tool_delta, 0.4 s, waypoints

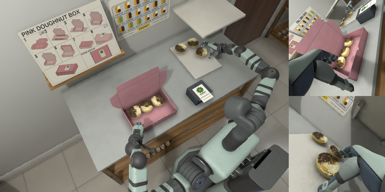R 367 1134 1016, -39 90 18, -49 -37 79, 81, tips 12 -16 100, 18 92 103, 3 96 102, -10 96 99. L -85 1024 366, 1 98 18, -8 18 -98, 79, tips 13 7 104, 18 -84 106, 3 -85 106, -11 -86 102. Base. Camera 1987, -6 86 50, 100 7 0

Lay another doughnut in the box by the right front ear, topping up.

R504519527516499505500t500498499i500505497m500502499r500502499 L500500500500500500499t500500500i500498500m500500500r500500500 B500500500
